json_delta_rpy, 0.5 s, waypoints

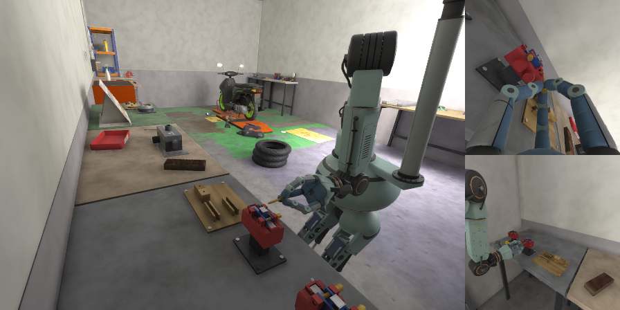R 411 311 112, 97 26 0, 22 -83 51, 4, tips 0 -7 145, 10 6 145, -10 6 146. Base. Camera 658 754 428, -21 -90 -38, -98 21 4

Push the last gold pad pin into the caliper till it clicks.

{"arm": {"position": {"x": 2.3, "y": 9.1, "z": -3.5}, "rotation": {"roll": 0.5, "pitch": -0.6, "yaw": 0.1}, "grip": 0.23, "thumb": {"thumb_x": 0.0, "thumb_y": 25.7, "thumb_z": -18.7}, "index": {"index_x": -34.1, "index_y": -19.0, "index_z": -32.0}, "middle": {"middle_x": 35.2, "middle_y": -18.6, "middle_z": -32.5}}, "base": {"forward": 0.2, "left": 0.0, "turn_left": 0.0}}
